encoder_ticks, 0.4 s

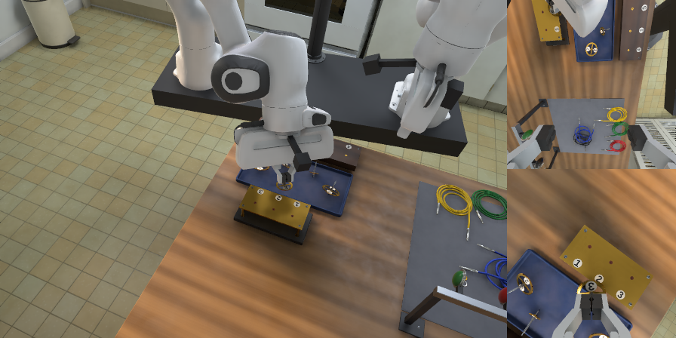R joints -5 23 37 127 -74 17 -112, 546 -11 901, 44 17 -88, 44 -90 5, 2. L joints -5 -18 24 137 13 55 89, 493 185 1071, 5 -9 -99, -97 22 -7, 80. Camera 1030 1 1497, -63 -10 -77, -21 98 4
1991,2313,2464,3493,1204,2237,776,2,1996,1848,2324,3608,2199,2676,3058,80

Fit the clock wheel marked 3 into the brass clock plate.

1863,2432,2606,3393,1451,2393,442,0,1996,1847,2323,3608,2199,2676,3057,80
